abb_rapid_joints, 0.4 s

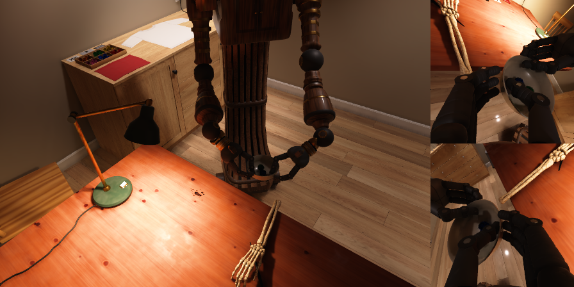R joints 10 3 72 -126 48 -136, 632 -125 88, 60 58 -56, 49 -81 -32, 0, tips 0 -9 144, 23 2 144, 0 6 146, -23 3 145. L joints 37 -6 27 64 -60 10, 654 -26 87, 23 -84 -50, -82 -44 36, 11, tips 0 15 145, 23 -12 146, 0 -14 146, -23 -12 145. Torso joints 885. Camera 1413 -305 955, -75 5 -66, 12 99 -6
T_ROB_R: MoveAbsJ [9.5,2.6,72.0,-125.8,48.4,-136.2], vmax, fine, tool0;
T_ROB_R: g_MoveTo 0.0;
T_ROB_R: Set_thumb [0.0,-9.1,143.7];
T_ROB_R: Set_index [23.0,1.7,143.8];
T_ROB_R: Set_middle [0.0,5.6,146.4];
T_ROB_R: Set_ring [-23.0,3.2,145.3];
T_ROB_L: MoveAbsJ [36.9,-5.8,27.1,63.5,-60.3,10.1], vmax, fine, tool0;
T_ROB_L: g_MoveTo 11.3;
T_ROB_L: Set_thumb [0.0,15.2,144.6];
T_ROB_L: Set_index [23.0,-12.4,145.8];
T_ROB_L: Set_middle [0.0,-13.8,146.4];
T_ROB_L: Set_ring [-23.0,-11.6,145.4];
Set_torso [884.5];

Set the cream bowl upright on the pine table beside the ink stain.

T_ROB_R: MoveAbsJ [9.5,2.7,72.2,-125.7,48.5,-136.0], vmax, fine, tool0;
T_ROB_R: Set_thumb [0.0,11.6,132.0];
T_ROB_R: Set_index [23.0,-4.3,140.7];
T_ROB_R: Set_middle [0.0,-10.3,138.5];
T_ROB_R: Set_ring [-23.0,-7.8,139.8];
T_ROB_L: MoveAbsJ [36.8,-5.8,27.2,63.5,-60.4,10.1], vmax, fine, tool0;
T_ROB_L: g_MoveTo 12.8;
T_ROB_L: Set_thumb [0.0,16.1,144.3];
T_ROB_L: Set_index [23.0,-14.2,146.7];
T_ROB_L: Set_middle [0.0,-14.5,146.4];
T_ROB_L: Set_ring [-23.0,-14.5,146.0];
